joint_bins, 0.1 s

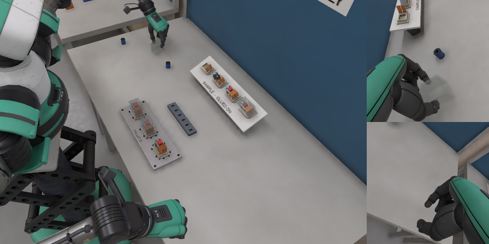R joints 91 112 -74 126 99 -60 -1, 378 -410 182, 0 0 -100, 96 26 0, 14, tips 15 26 124, 15 67 126, 7 44 74, -10 40 66, -21 39 59. L joints 84 87 -87 82 125 -62 -67, 463 476 59, 0 0 -100, -63 78 0, 20, tips 14 -21 124, 16 -70 125, 6 -43 65, -10 -41 58, -21 -40 52. Torso joints 257. Base. Camera 361 -641 846, 13 62 -77, 98 -18 2

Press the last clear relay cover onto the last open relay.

128 128 128 128 128 128 128 36 128 128 128 128 128 128 128 128 128 128 128 128 128 128 128 128 128 128 128 128 128 128 14 128 128 128 128 128 128 128 127 127 127 127 128 128 128 128 128 128 128 128
